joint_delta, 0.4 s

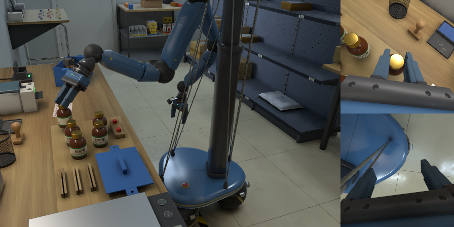R joints 0 -32 72 3 -34 137, 120 -208 527, 10 3 -99, 64 -77 4, 94. L joints 25 19 99 -19 -75 -157, 595 529 975, 47 56 -68, 76 -65 0, 31. Torso joints 680. Base. Camera 219 1578 1465, -2 -89 -45, -100 1 2

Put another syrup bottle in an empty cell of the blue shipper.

R508500500502500490500 L473561607506343447487 B500500500
